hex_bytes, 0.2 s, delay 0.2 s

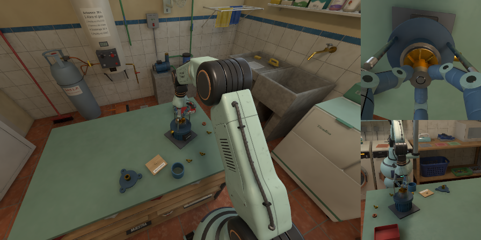R 1 556 590, 0 100 0, -94 0 -35, 21, tips 0 -19 146, 16 9 146, -16 9 146. Base. Camera 1573, 0 71 70, 100 0 0

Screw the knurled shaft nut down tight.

7FA8007F6800803D65F40800800800800800800800800800800800800
